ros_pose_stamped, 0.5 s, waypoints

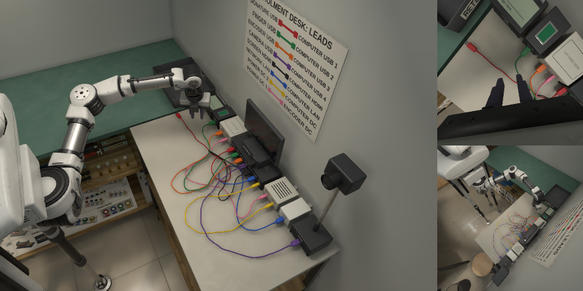R 783 258 113, 10 15 -98, 85 -52 0, 27. Base. Camera 444 -601 976, 30 59 -75, 89 -45 1
pose: {position: {x: 0.7829, y: 0.2578, z: 0.1133}, orientation: {x: -0.869, y: -0.486, z: -0.079, w: 0.041}}
gripper: {position: 0.0268}
base: {forward: 0.0000, left: 0.0000, turn_left: 0.000}

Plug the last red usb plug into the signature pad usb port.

pose: {position: {x: 0.7511, y: 0.3891, z: 0.0589}, orientation: {x: -0.692, y: -0.716, z: -0.064, w: 0.061}}
